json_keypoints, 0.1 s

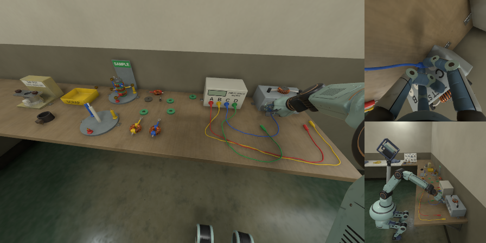R 684 -175 854, 65 1 -76, 76 1 65, 18, tips 0 28 101, 11 -3 140, -11 -3 141. Base. Camera 100 223 1279, 70 11 -70, 15 -99 0
{"arm": {"points": [605.4, -176.7, 945.2, 669.3, -175.3, 841.8, 698.2, -174.8, 866.8], "thumb": [0.0, 28.2, 101.0], "index": [10.8, -3.0, 140.3], "middle": [-11.4, -3.2, 140.7]}, "base": [0.0, 0.0, 0.000]}

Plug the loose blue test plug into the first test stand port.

{"arm": {"points": [611.6, -177.6, 946.2, 676.7, -176.4, 843.9, 703.2, -175.9, 866.7], "thumb": [0.0, 28.1, 101.3], "index": [-9.0, -3.6, 128.6], "middle": [7.9, -3.5, 129.5]}, "base": [0.1, 0.0, 0.000]}
